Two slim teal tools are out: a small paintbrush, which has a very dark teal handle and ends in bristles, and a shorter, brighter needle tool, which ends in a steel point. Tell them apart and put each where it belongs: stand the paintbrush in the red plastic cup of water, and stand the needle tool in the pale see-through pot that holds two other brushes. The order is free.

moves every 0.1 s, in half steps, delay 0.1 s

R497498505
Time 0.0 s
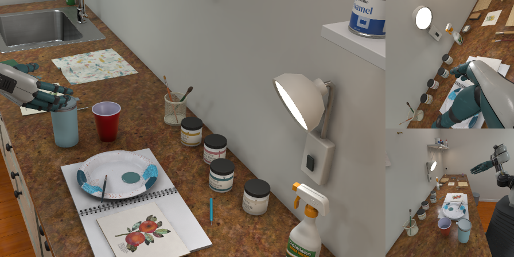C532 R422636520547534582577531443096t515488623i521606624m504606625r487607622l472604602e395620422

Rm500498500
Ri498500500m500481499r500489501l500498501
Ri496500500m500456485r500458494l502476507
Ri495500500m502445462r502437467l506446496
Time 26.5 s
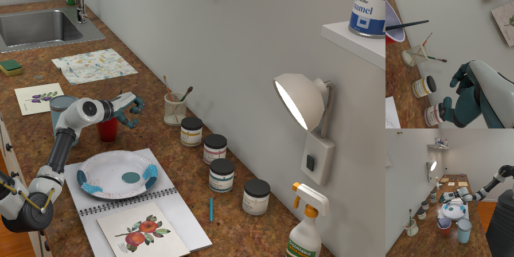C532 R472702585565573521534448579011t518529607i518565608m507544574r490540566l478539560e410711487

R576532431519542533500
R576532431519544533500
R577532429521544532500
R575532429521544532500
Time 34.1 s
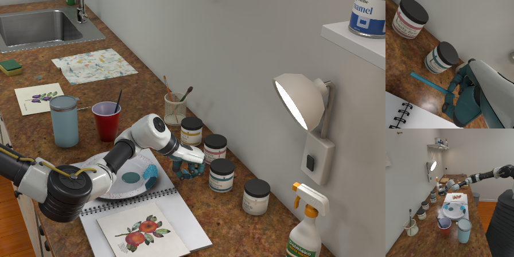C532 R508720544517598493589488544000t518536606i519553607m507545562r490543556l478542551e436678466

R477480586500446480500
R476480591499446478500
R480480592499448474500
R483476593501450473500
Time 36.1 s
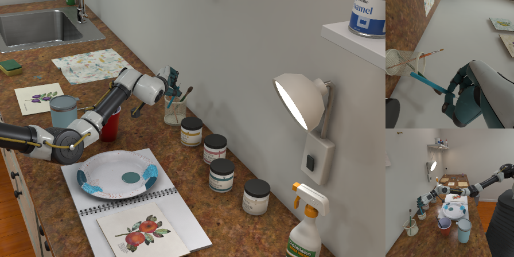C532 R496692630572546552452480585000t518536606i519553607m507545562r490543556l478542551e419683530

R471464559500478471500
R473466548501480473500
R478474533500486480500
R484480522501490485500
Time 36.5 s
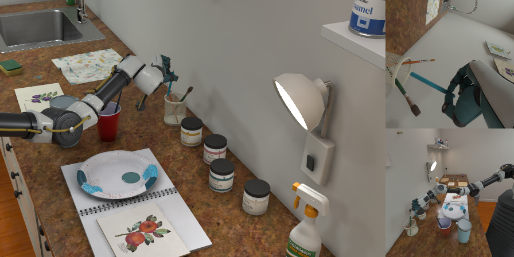C532 R491685642571532562437491577000t518536606i519553607m507545562r490543556l478542551e418675537

R489488508
R494492501
hold
R495496497
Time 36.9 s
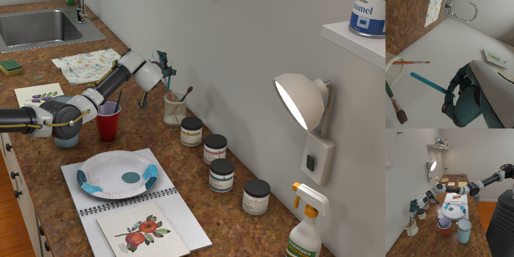C532 R490684645571529565434494575000t518536606i519553607m507545562r490543556l478542551e417674538

hold
hold
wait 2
R497494496e504504501
Re505514503
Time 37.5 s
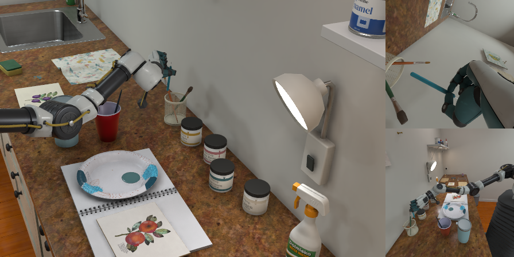C532 R490683645571529565434493575000t518536606i519553607m507545562r490543556l478542551e417674538

Re505522503
R496492499e505524505
Re505526505
Re508530507
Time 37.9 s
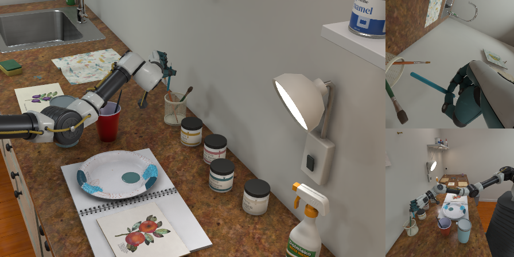C532 R490684645571529565434493575000t518536606i519553607m507545562r490543556l478542551e418680539

Re508532507
Re508532507
Re508532509
Re508532509
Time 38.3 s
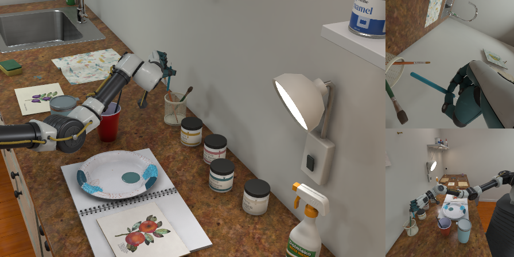C532 R490684645571529565434493575000t518536606i519553607m507545562r490543556l478542551e419687540

Re508532511
Re508530511
Re508528511
Re508528511
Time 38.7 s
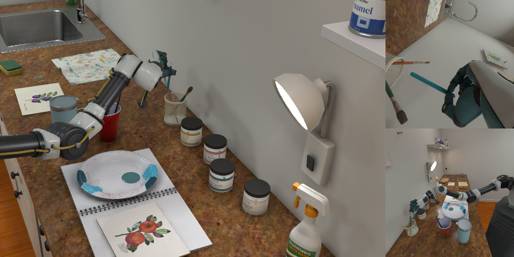C532 R490684645571529564434494575000t518536606i519553607m507545562r490543556l478542551e420694542

Re508524511
Re508520509
R497494496e506514507
R495498497e505510505
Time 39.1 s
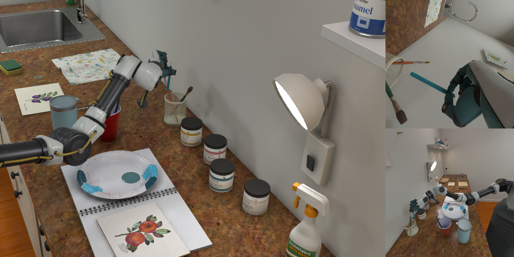C532 R490683645571529565434493575000t518536606i519553607m507545562r490543556l478542551e421699544

Re503506504
hold
hold
R498498498
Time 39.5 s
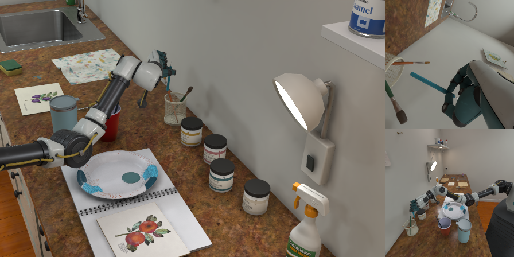C532 R490683645571529565434493575000t518536606i519553607m507545562r490543556l478542551e422701544

hold
hold
hold
R505508515499498496500
R514522530499496494500
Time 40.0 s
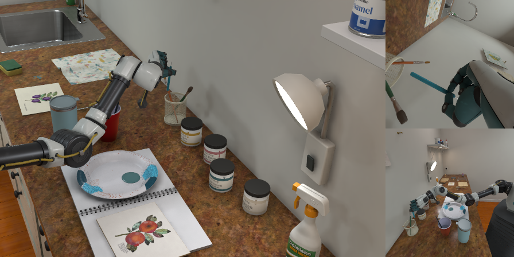C532 R490684645571529565434494575000t518536606i519553607m507545562r490543556l478542551e422699545

R510538531499496496500
R502548518
R495554507500498498500
R493556504
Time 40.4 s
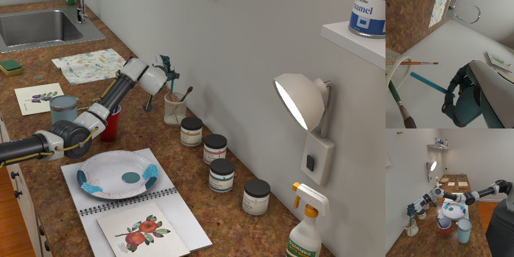C532 R493692650570527566432496574000t518536606i519553607m507545562r490543556l478542551e421697547

R492562502
R490568502
R490566502
R492556502
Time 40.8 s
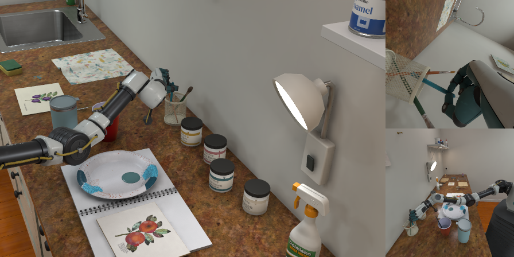C532 R492705651570527566432496573000t518536606i519553607m507545562r490543556l478542551e420702546

R494538499
R494524499
R494510499
hold
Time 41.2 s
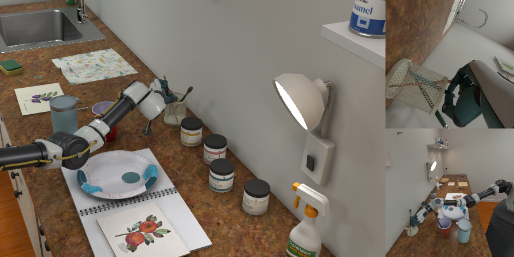C532 R491714652570527566432496573000t518536606i519553607m507545562r490543556l478542551e419703545

hold
hold
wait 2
R495496495
hold
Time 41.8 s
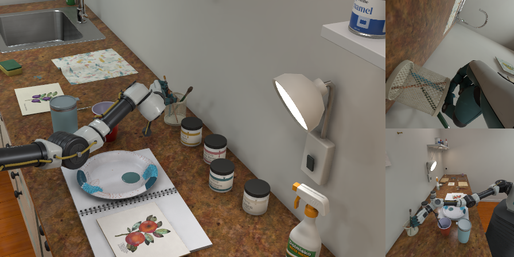C532 R491714652570527566432496573000t518536606i519553607m507545562r490543556l478542551e419703545

R495496495
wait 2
Rt500506497i501494496
Rt500502499i500498499
Rt500499500i500501500
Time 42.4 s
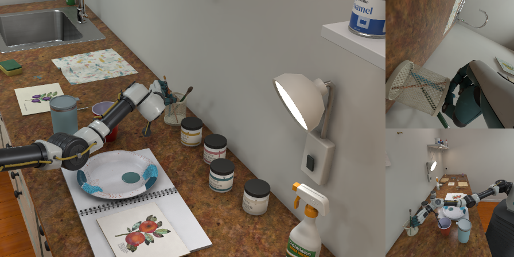C532 R491714652570527566432496573000t518536606i519553607m507545562r490543556l478542551e419704545

Rt500497500i500503500
Rt500494500i499505500
Rt500492500i499511500m500499505r500498504l501499504
Rt500496500i499509500m500498507r500499504l500499503
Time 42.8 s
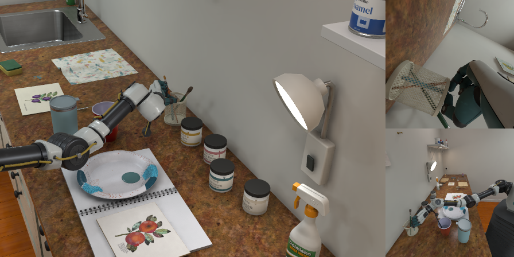C532 R491714652570527566432496573004t518532606i518557608m507545562r490543556l478542551e419704545

Rm500498508r500498507l501498506
R495492497t499495500i499506500m499500506r500500504l500500503
R490476492t499490502i499510500m499501505r500500504l500500503
R487458488t499491502r500500502l500500502
